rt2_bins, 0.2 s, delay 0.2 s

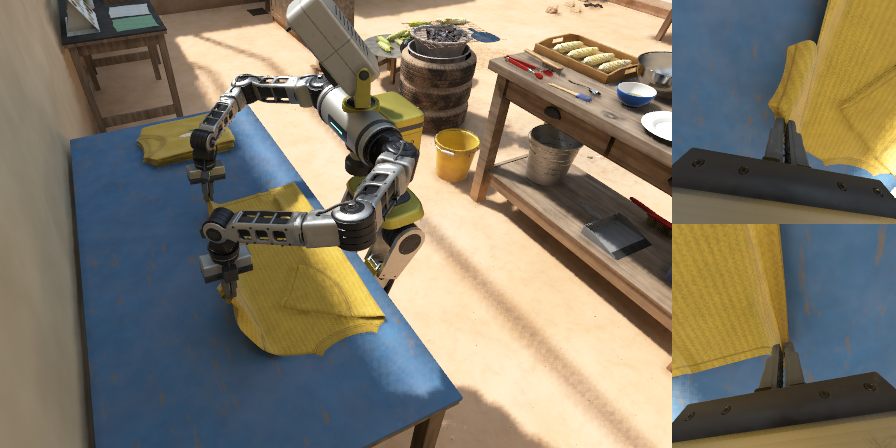R 463 -245 868, 9 0 -100, 100 1 9, 5. L 519 254 942, 5 0 -100, -100 0 -5, 4. Base. Camera 605 1036 1795, -32 -69 -65, -90 43 0

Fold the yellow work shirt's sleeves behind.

0 123 128 129 128 126 128 240 114 128 131 128 128 128 242 128 128 128
